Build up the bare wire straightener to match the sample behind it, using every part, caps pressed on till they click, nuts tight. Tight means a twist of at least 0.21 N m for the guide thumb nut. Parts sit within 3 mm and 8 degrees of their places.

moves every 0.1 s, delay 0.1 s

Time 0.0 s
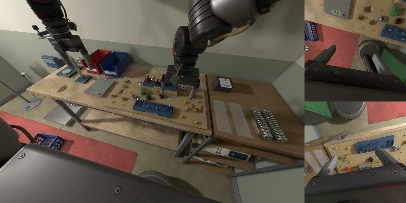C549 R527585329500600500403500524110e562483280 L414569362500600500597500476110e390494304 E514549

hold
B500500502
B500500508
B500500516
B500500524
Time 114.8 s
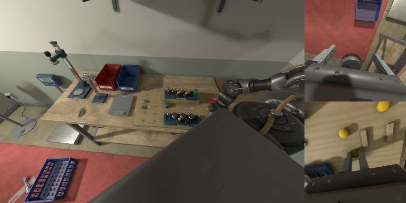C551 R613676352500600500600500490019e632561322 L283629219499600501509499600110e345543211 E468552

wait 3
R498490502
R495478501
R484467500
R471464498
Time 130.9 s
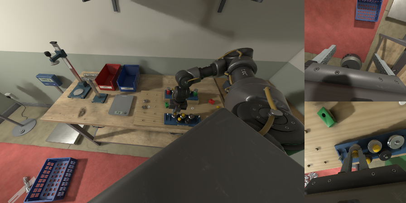C551 R540662350500600500600500490019e591568360 L283629219499600501509499600110e345543211 E468552

R499503502
R500500502
R500497501
R500497501
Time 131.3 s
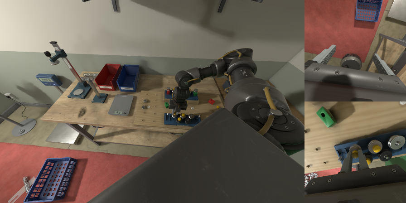C551 R540662350500600500600500490019e591568360 L283629219499600501509499600110e345543211 E468552

hold
R499501502
hold
hold
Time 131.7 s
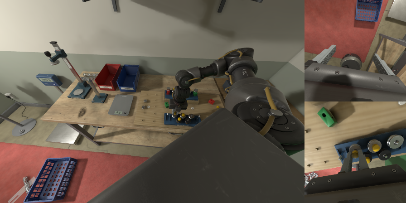C551 R540661350500600500600500490019e591567360 L283629219499600501509499600110e345543211 E468552

hold
R500500501
R500497501
R500496502
R500496502
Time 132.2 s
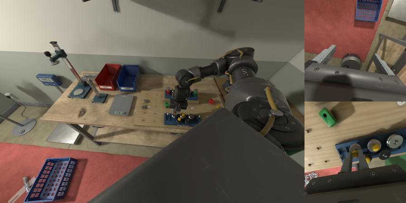C551 R540660350500600500600500490019e592567360 L283629219499600501509499600110e345543211 E468552

R500496502
R499496502
R499497502
R499500502
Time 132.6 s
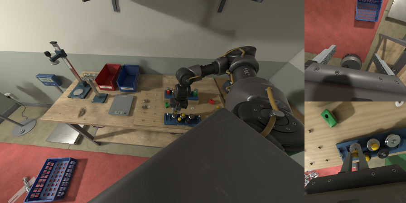C551 R540657350500600500600500490019e592566360 L283629219499600501509499600110e345543211 E468552

R499504502
R500507501
R500508501
R500508502
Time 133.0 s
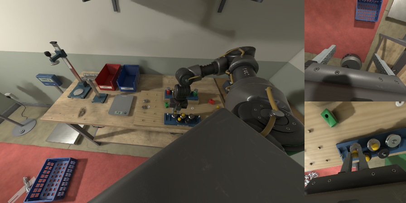C551 R540658350500600500600500490019e592566360 L283629219499600501509499600110e345543211 E468552

R499508502
R499509502
R499509501
R500508501
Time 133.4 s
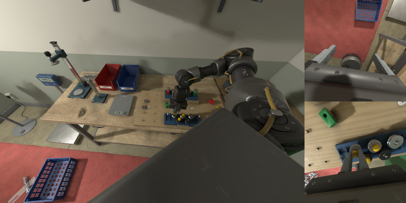C551 R540661350500600500600500490019e591568360 L283629219499600501509499600110e345543211 E468552

R500507502
R500505502
R500502502
R499498501
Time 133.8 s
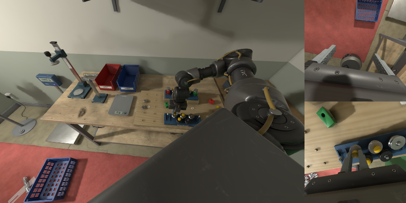C551 R540663350500600500600500490019e591568360 L283629219499600501509499600110e345543211 E468552

R499496501
hold
R500500502
hold
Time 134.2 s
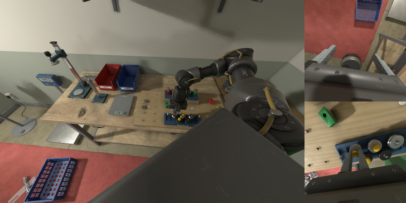C551 R540661350500600500600500490019e591568360 L283629219499600501509499600110e345543211 E468552

hold
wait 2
R500503501
hold
R501504501
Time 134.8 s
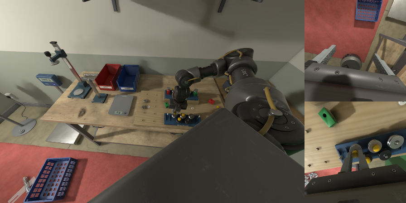C551 R540661350500600500600500490019e591568360 L283629219499600501509499600110e345543211 E468552

R500505502
R500507502
R500508502
R500509501
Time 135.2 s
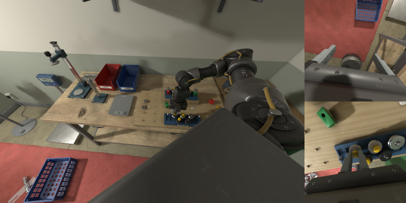C551 R540662350500600500600500490019e591568360 L283629219499600501509499600110e345543211 E468552

R499508501e508496497
R500509502e507499496
R500508503e508500495
R500507502e511499495
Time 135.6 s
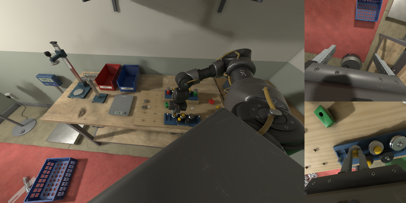C551 R540665350500600500600500490019e591569360 L283629219499600501509499600110e345543212 E468552

Re510499495
R500504502
R500501502
R500500502
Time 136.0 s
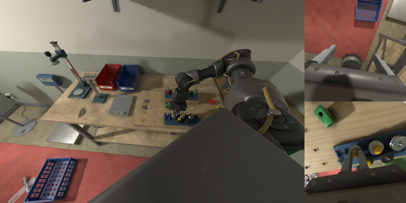C551 R540665350500600500600500490019e591569360 L283629219499600501509499600110e345543211 E468552

hold
hold
hold
hold
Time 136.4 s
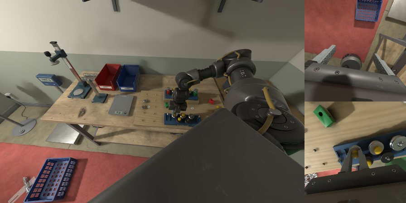C551 R540665349499600500600501490019e591569360 L283629219499600501509499600110e345543211 E468552

R499501501500500500500
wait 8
R499501501500500500512
hold
hold
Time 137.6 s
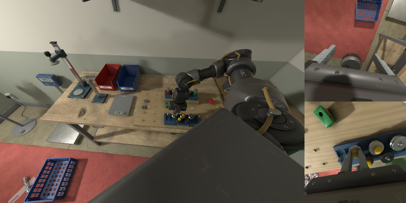C551 R540665349499600500599501490030e591569360 L283629219499600501509499600110e345543211 E468552

hold
R502496502
R505483502500500499500
R518476498
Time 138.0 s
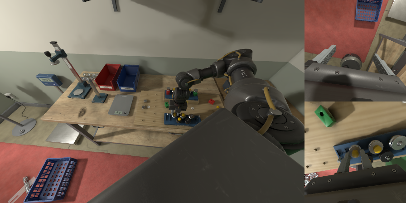C551 R540663349499600500600501490031e592569360 L283629219499600501509499600110e345543211 E468552

R536478493
R552487488500500499503
R559494486
R561500485
